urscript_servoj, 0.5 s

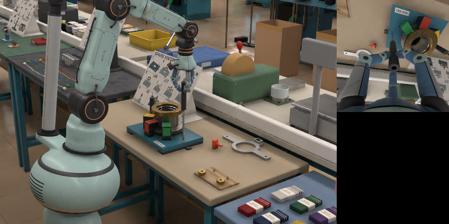R joints 4 4 104 2 63 -74, 412 -22 263, -1 2 -100, 35 94 2, 14, tips 0 -14 145, 14 8 146, -12 7 145. Torso joints 260. Base. Camera -891 -1615 937, 57 74 -35, 79 -61 0
servoj([0.0667, 0.0770, 1.8221, 0.0341, 1.1052, -1.2905])
rq_move(230)
set_thumb([0.000, -0.014, 0.145])
set_index([0.014, 0.008, 0.146])
set_middle([-0.012, 0.007, 0.145])
set_torso([0.260])
set_base([0.000, 0.000, 0.0000])

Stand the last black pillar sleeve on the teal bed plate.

servoj([0.0648, 0.1091, 1.8711, 0.0355, 1.0239, -1.2916])
rq_move(223)
set_thumb([0.001, 0.009, 0.131])
set_index([-0.018, -0.012, 0.119])
set_middle([0.017, -0.008, 0.122])
